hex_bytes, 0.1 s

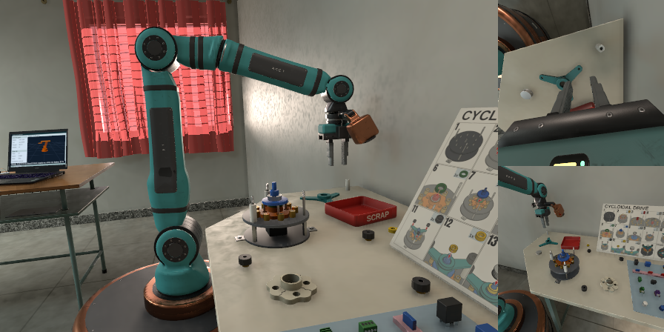R 274 172 1004, 0 100 -1, 99 1 17, 34. Camera 282, -1 17 99, 100 6 0

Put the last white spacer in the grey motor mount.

86A87F88A7FA80C808B17
